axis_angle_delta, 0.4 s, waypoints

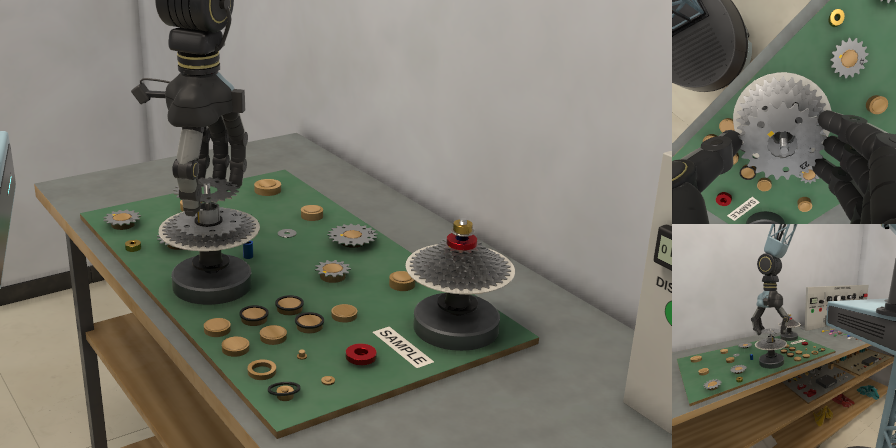R 431 365 186, 1 2 -100, 46 89 2, 91, tips 0 -59 176, 30 45 178, 0 55 178, -30 46 178. Camera 300 -976 740, 22 88 -42, 97 -24 1

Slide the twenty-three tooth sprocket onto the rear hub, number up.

position: 0.0 0.0 -2.1; rotation: -0.66 0.06 0.75 0.3; gripper: 7.6; thumb: 0.0 0.4 0.0; index: 0.0 -0.3 0.0; middle: 0.0 -0.1 0.0; ring: 0.0 -0.3 0.0
